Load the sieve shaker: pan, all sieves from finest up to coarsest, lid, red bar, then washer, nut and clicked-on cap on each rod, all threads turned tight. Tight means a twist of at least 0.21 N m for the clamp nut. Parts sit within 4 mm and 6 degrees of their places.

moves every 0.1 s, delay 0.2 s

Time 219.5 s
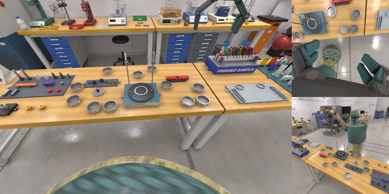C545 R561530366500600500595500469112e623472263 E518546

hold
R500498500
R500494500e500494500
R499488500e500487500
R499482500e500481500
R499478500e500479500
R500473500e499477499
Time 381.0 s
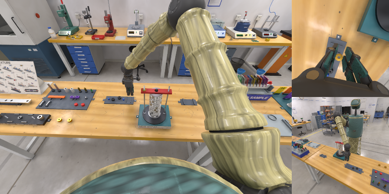C545 R473657422500600501497501400023e539512365 E485546

R533458481
R533458481e535466477
R533457481e538468475
R533457481e538469473
R533458481e537471471
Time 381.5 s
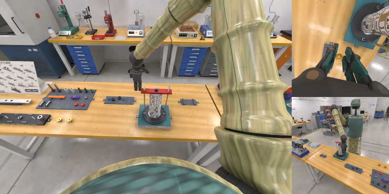C545 R491634412500600501497501400023e558491352 E485546

R533458481e537473469
R534460480e538476468
R536462479e539478467
R539467477e540481466
R542472476e541484465
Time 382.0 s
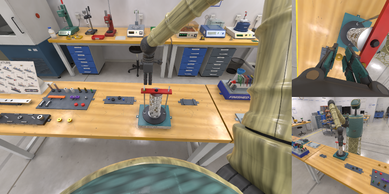C545 R509612401499600501497501400023e578477335 E485546

R545480474e541488465
R546488474e539492467
R542497476e533496473
R534504480e525499481
R522509487
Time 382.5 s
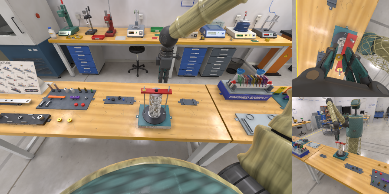C545 R531601388499600501497501400023e599471317 E485546

R512510493
R505506497
hold
hold
hold
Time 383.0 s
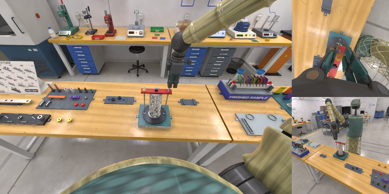C545 R540605383500600500497500400023e603471314 E485546

R500503500
R500505499
R499506499
R499505500
R499504500
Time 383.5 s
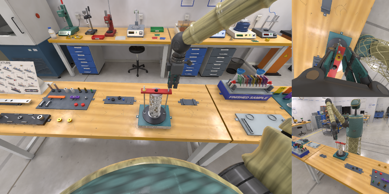C545 R540606382500600500497500400023e602471315 E485546

hold
R500500499
hold
hold
hold
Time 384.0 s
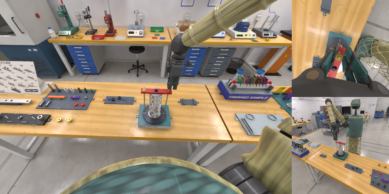C545 R540607382500600500497500400023e602472316 E485546

R499507500
R499514500e498505510
R499518500
R500516500500500500515
R500510499
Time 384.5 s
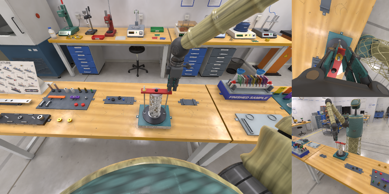C545 R540612383500600500497500400023e601473319 E485546

hold
hold
hold
hold
hold
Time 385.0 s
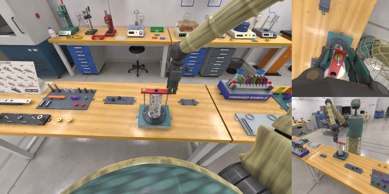C545 R540615382500600500497500400038e599474320 E485546

R499493500
R498485500500499500512
R494476502500497500500e509498490
R488471504500493500500e509500492
R477473510500485500500e503503502
R466480514500478500500e496507514
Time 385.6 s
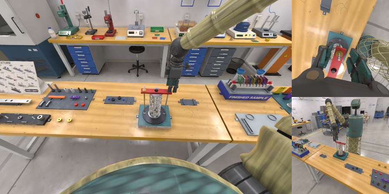C545 R539608383500600500500500400050e602472317 E485546

R458492517499471500500e489513527
R454502518500467500500e484518534
R453508519500466501500e480520537
R453512518500466501500e478522538
R454516518500466501500e477525538
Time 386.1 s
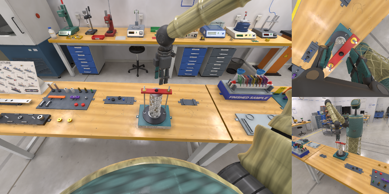C545 R519601391501600500547500412050e596479330 E485546

R456520518500467501500e476527536
R457524517500466501500e475529536
R458527517501466501500e474530535
R459531516501466501500e472532534
R460533516500466501500e472534532
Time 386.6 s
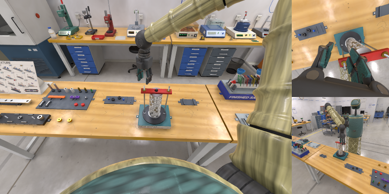C545 R495611401501600499590499457050e581494350 E485546

R460534516500466501500e471537530
R460534516501466501500e470538528
R460534515501465501500e469538525
R459534515501465501500e468538523
R460535516501466501500e468540521
